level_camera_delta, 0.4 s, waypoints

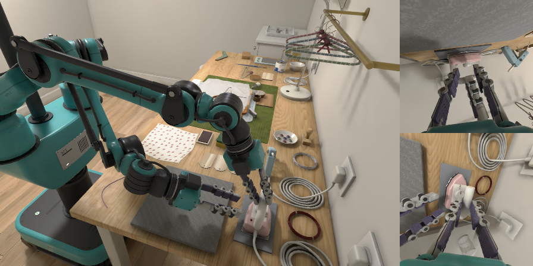R 177 473 376, 44 88 -16, 83 -47 -30, 20. L 109 511 379, 92 38 0, 0 0 100, 36. Camera 579, 2 59 81, 100 -4 0

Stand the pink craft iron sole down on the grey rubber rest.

R500501500500500501480 L564507500500496499500
